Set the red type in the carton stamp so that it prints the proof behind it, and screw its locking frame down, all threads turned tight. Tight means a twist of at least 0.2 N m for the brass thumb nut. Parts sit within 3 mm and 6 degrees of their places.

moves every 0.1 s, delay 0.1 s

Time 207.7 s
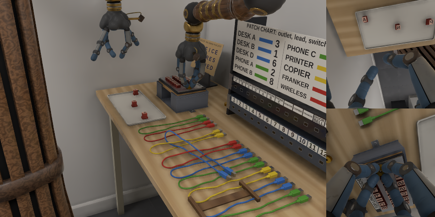C525 R527611548497600503424495565014t500483680i517500680m499516680r482500678e563516450 L451585565500600500586500450022t500521679i646500658m500479679r354500657e498478479

Rm501495497
Ri496500498r506500498
Rt500502499
hold
hold
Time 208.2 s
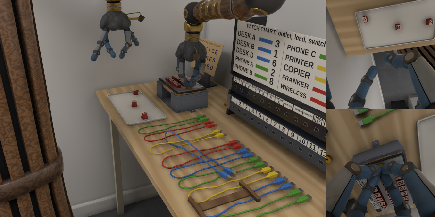C525 R527611548497600503424496565008t500487677i514500678m500515678r485500678e563516450 L451585565500600500586500450022t500521679i646500658m500479679r354500657e498478479

R498503499500521500500r504500498
R498503499500541500500e493517495
R498504499499548500500
R498504499499549500500e489521497
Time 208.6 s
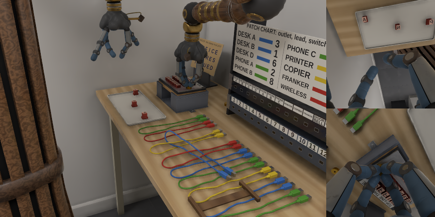C525 R527611548498600504454495588007t500487677i514499678m501514678r485501678e562519449 L451585565500600500586500450022t500521679i646500658m500479679r354500657e498478479

R498504499500549500500e489522495
R498504499500550500500e487523495
R499504499500551500500e485524497
R499504499499552500500e483524498
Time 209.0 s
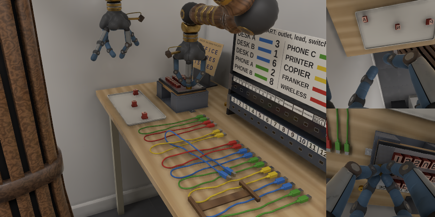C525 R527611548501600504534495594007t500487677i514499678m501514678r485501678e556530446 L451585565500600500586500450022t500521679i646500658m500479679r354500657e498478479

R498504499499553500500e481525499
R498504499500554500500e480524499
R498504499500554499500e479524500
R498504499500555499500e477523502
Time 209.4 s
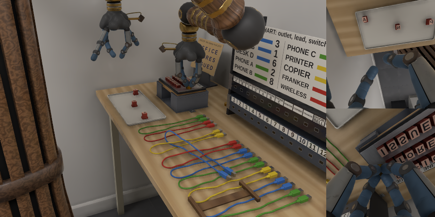C525 R527611548503600502586496551007t500487677i515499678m501514678r485501678e550537446 L451585565500600500586500450022t500521679i646500658m500479679r354500657e498478479

R499504499500556500500e476523503
R499504499500556500500e476521503
R499504499499556500500e476520504
R499504499499556500500e475519505
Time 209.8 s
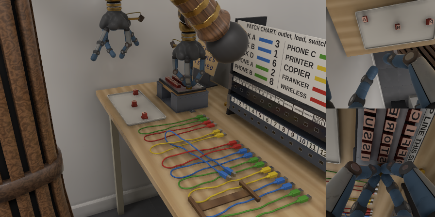C525 R527611548504600499596496472007t500487677i515499678m501514678r485501678e541546446 L451585565500600500586500450022t500521679i646500658m500479679r354500657e498478479

R498504498500553499500e477516504
R498504498500533499500
R498504498500512499500
hold
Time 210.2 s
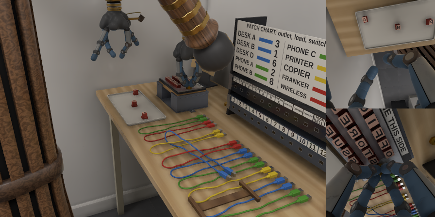C525 R527611548502600497564496423007t500487677i515499678m501514678r485501678e533552447 L451585565500600500586500450022t500521679i646500658m500479679r354500657e498478479

R498504498499501500500
hold
R498503498
R498502498t500498501i498501499m499499499r502499499
R498500498500497500500t500496501i501501500m499502500r499499500
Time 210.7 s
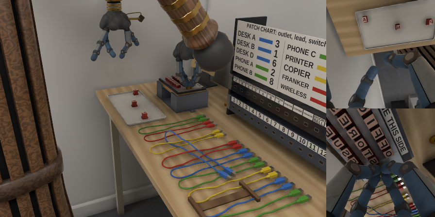C525 R527611548503600497563496423007t500487677i515499678m501514678r485501678e533553447 L451585565500600500586500450022t500521679i646500658m500479679r354500657e498478479

R498497498500478500500t500494502i504501501m499504501r497499501
R499495498500456500500i504501501m500504501r496500501e520485500
R499496499500446500500t500497501r497500501e525480500
R500498499499445500500e524479500
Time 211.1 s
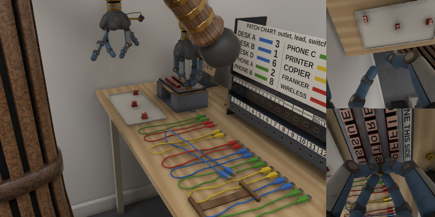C525 R527610548504600499594495467017t500481679i519500679m500518679r482500679e539548446 L451585565500600500586500450022t500521679i646500658m500479679r354500657e498478479

R499499499500446500500m500501500
R499499499500447501500e522479499
R499499499500447501500
R500499500500447500500e520476502
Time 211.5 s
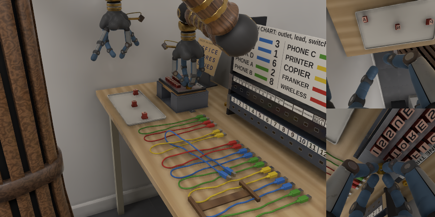C525 R527610548504600502593495537018t500481679i519500679m500519679r482500679e547542445 L451585565500600500586500450022t500521679i646500658m500479679r354500657e498478479

R499499500500448500500
R500499500500449501500e517477503
R499499499499450501500
R499498499500451500500e514478506
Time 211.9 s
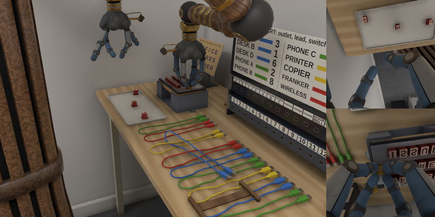C525 R527610548502600504539495592018t500481679i519500679m500519679r482500679e555532446 L451585565500600500586500450022t500521679i646500658m500479679r354500657e498478479

R499499500500452500500
R499499500500452501500
R499499500500452501500e509479508
R499501500500452500500
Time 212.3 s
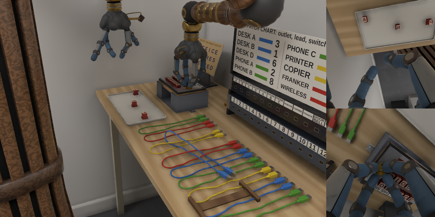C525 R527610548498600504458495591018t500481679i519500679m500519679r482500679e562520448 L451585565500600500586500450022t500521679i646500658m500479679r354500657e498478479

R499502500500453500500
R499503500500466500500
R499502500500486500500t500501500i499500500m500499500r501500500
Rt500505500i495500500m500495500r505500500
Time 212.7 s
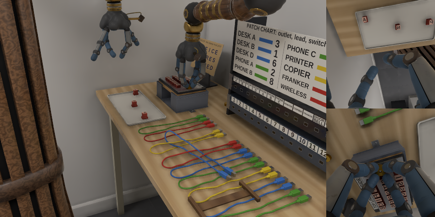C525 R527611548496600503421495561018t500481679i519500679m500518679r482500679e563516450 L451585565500600500586500450022t500521679i646500658m500479679r354500657e498478479

R498501500
Rt500501500i494500500m500495500r505500500
Rt500503498i496500498m500496498r504500498
Rt500506497i493501496m500493496r508500496
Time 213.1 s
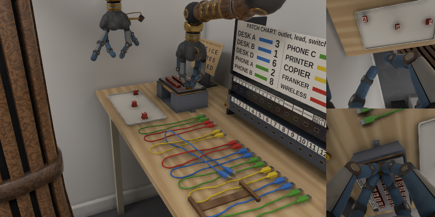C525 R527611548496600503421495561012t500484679i516499680m500515680r483500680e563516450 L451585565500600500586500450022t500521679i646500658m500479679r354500657e498478479

hold
hold
R499504499499502500500t500504498i492501496m499492496r510501495
R499505499499506500500t500508496i486501492m499486492r515501492e498502502
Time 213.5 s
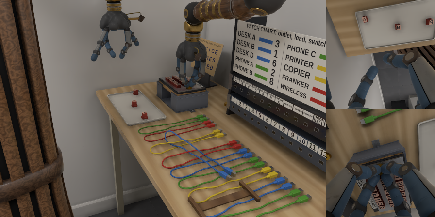C525 R527611548496600503421495561007t500488678i514499679m501515679r485500679e563516451 L451585565500600500586500450022t500521679i646500658m500479679r354500657e498478479

R499505499500523500500t500509495i484501491m499484491r516500491e496509498
R498505499500540500500i483501490m499483490r517500490e493517494
R498505499500548500500t500510494i482501489m499482489r518500489e490522494
R498505499499549500500t500511494i481501489m499481489r519500489e489523495
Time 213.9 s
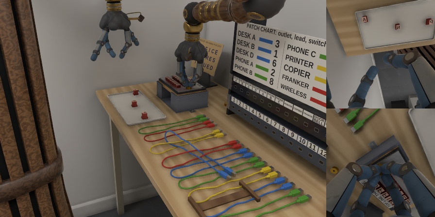C525 R527611548498600504451495587007t500488678i514499679m501514679r485500679e562518449 L451585565500600500586500450022t500521679i646500658m500479679r354500657e498478479

R498505499499550500500i480501488m499480488r520500488e488523496
R498505499500551500500t500512493i479501487m498479487r521500487e486524496
R498505499500552499500t500513492i478502486m498478486r522499486e484525496
R499505499499552499500i477503485m497477485r523498485e483525498
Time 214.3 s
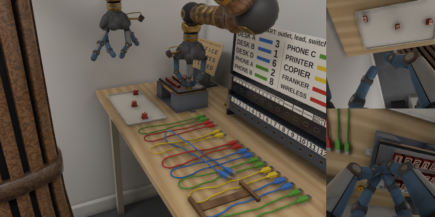C525 R527611548501600505523495597006t500488678i514497679m503514679r486502679e558527446 L451585565500600500586500450022t500521679i646500658m500479679r354500657e498478479

R499505499499552500500t500514491i476503484m497476484r524498484e481524500
R499505499500553500500t500515490i475503483m497475483r525498483e480524500
R499505499500554499500t500516490i474503483m497474483r526498483e479524501
R499505499500554499500i473503482m496473482r527498482e478523502
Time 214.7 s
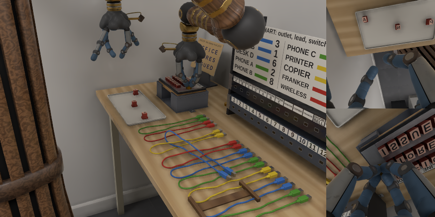C525 R527611548503600503585496553006t500488678i514497678m504514679r486502679e551537445 L451585565500600500586500450022t500521679i646500658m500479679r354500657e498478479

R499505499499541499500t500517489i472503481m496472481r528498481
R499505499499520500500
hold
hold
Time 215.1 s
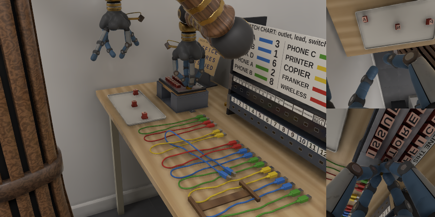C525 R527611548504600500599496511006t500488678i514495678m506514679r485504679e544543446 L451585565500600500586500450022t500521679i646500658m500479679r354500657e498478479

Lt500501500
Lt500515505i495500505m500485505r506500505
Lt500545509i483500513m500455508r518500513
Lt500560506i471500518m500431504r529500518
Lt500565496i470500516m500430495r529500516
